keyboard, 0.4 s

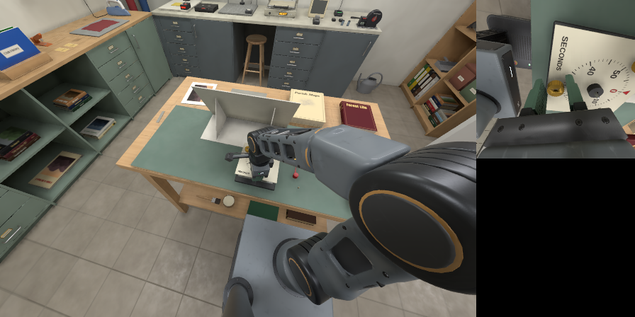R 70 531 294, 0 100 0, -9 0 100, 35. Camera 630, 0 83 56, 100 0 0

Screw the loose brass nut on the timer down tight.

> q1 x14
